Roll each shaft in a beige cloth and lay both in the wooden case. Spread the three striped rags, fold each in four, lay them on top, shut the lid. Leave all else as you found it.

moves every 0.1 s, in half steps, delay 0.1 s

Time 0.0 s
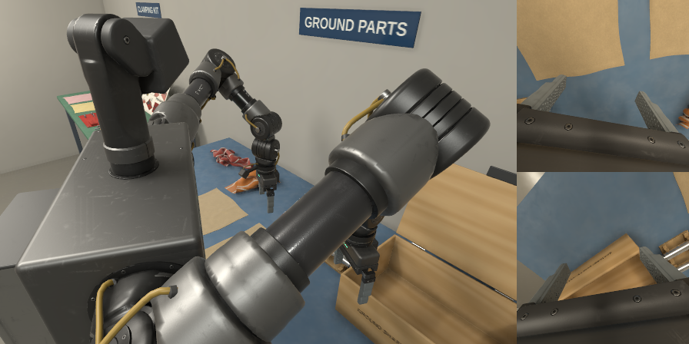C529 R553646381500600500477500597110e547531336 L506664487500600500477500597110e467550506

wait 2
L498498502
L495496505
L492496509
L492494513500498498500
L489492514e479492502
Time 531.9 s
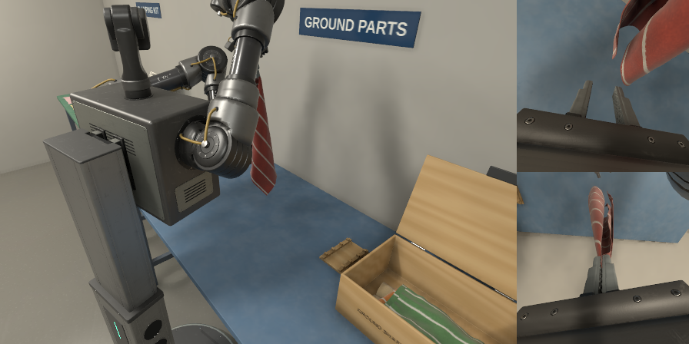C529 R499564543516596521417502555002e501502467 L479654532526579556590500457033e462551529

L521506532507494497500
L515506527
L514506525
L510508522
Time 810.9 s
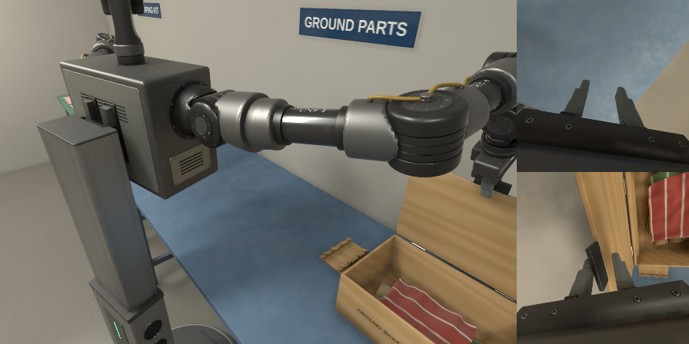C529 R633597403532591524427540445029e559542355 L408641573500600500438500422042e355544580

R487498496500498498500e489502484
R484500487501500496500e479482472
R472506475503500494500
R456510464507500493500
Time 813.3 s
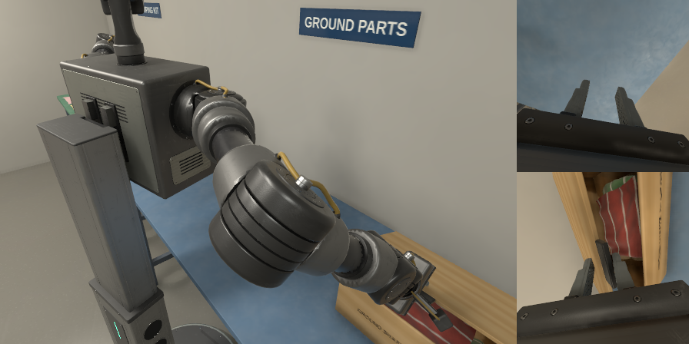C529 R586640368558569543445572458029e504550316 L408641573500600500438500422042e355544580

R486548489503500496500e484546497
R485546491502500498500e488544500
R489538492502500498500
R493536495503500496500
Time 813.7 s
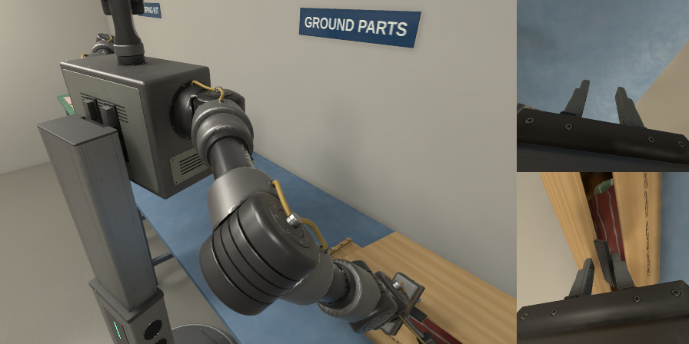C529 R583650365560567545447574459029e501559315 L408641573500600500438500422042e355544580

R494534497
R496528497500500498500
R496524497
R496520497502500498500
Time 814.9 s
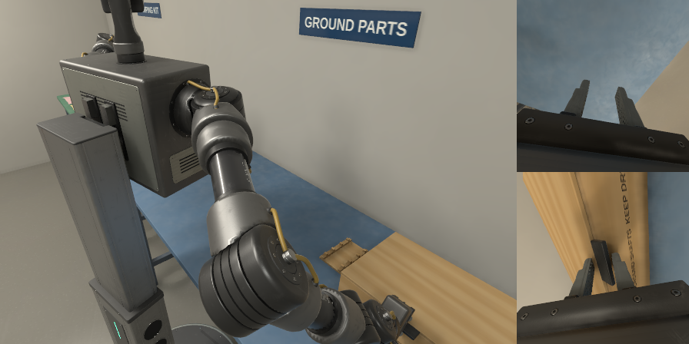C529 R582662364561564546449577461029e499571316 L408641574500600500438500422042e355543580

hold
R493494495500500500510
R488488490500500500517
R484482487
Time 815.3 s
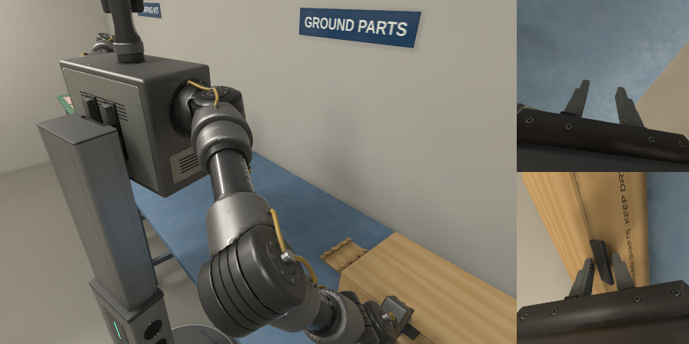C529 R581662364561564546449577461035e499571316 L408641574500600500438500422042e355544580

R480478486500500500516
R473472481
R468466476500500500507
R467456478495500505500
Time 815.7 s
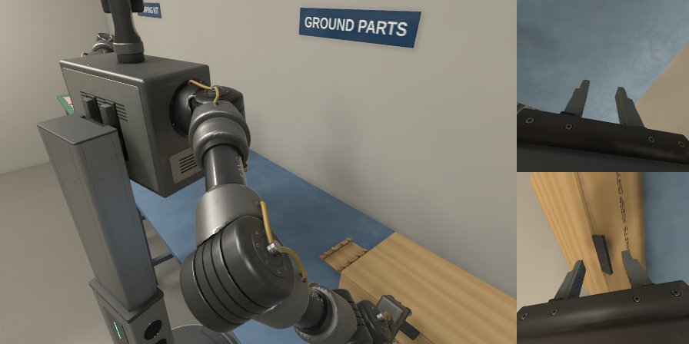C529 R577657360561564546449577461064e495566315 L408641574500600500438500422042e355544580

R470446485490500512500
R477438492484500522500
R482436499481500527504
R487434504479500529500
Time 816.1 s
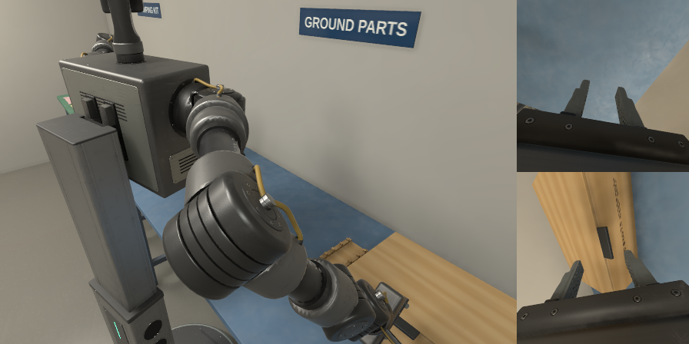C529 R571646357555573541442568456069e493550314 L408641573500600500438500422042e355544580

R487440506479500529500
R489450504482500523500
R491462503487498516500
R496478499494498509500
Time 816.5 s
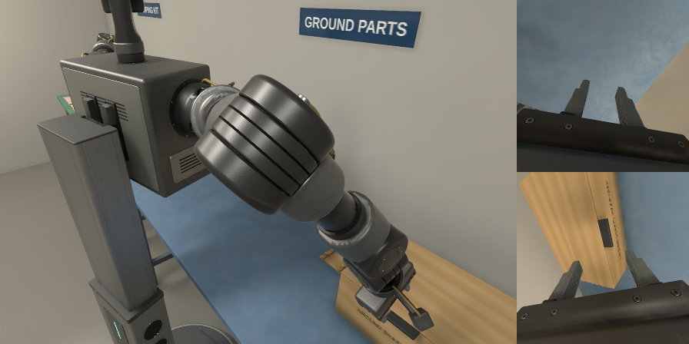C529 R568635358540587530431550448069e502529318 L408642574500600500438500422042e355543580

R498492498
hold
hold
hold
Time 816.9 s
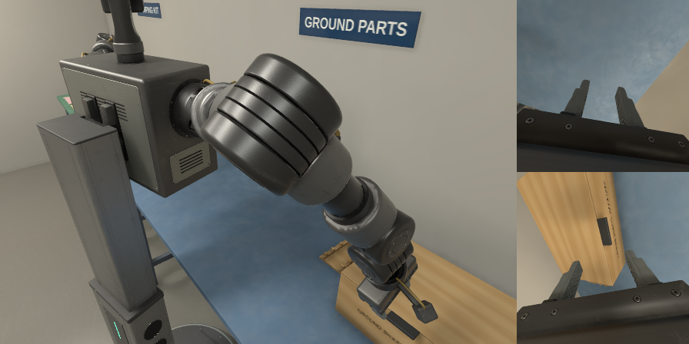C529 R568633358538588529430547446069e504524320 L408641573500600500438500422042e355544580

hold
hold
hold
hold
hold
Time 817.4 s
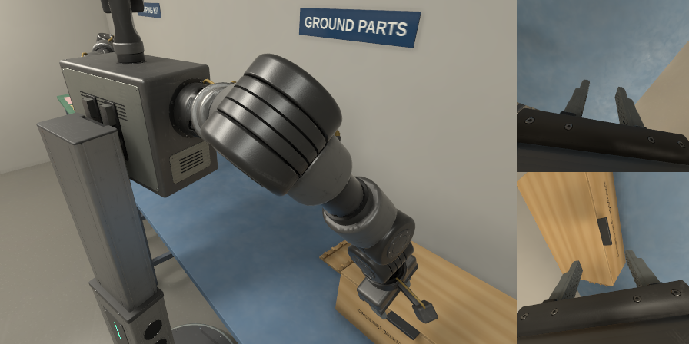C529 R568633358538588529430547446069e504525320 L408641574500600500438500422042e355543580

hold
hold
hold
hold
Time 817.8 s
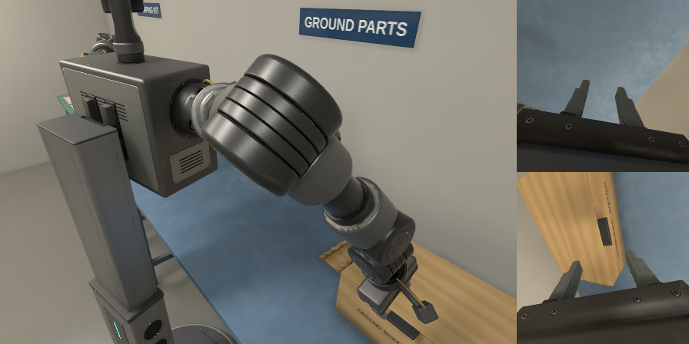C529 R568633358538588529430547446069e504525320 L408641574500600500438500422042e355543580

hold
hold
hold
hold
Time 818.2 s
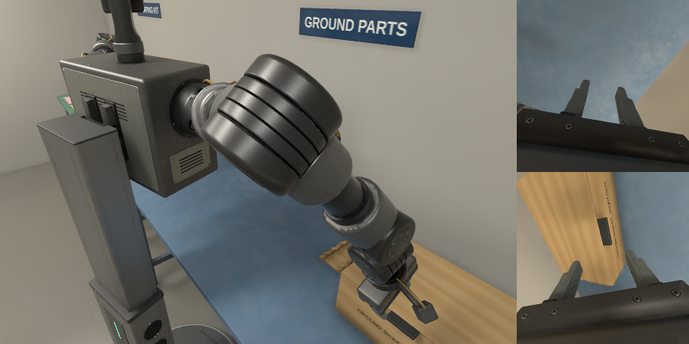C529 R568633358538588529430547446069e504525320 L408641574500600500438500422042e355543580

done
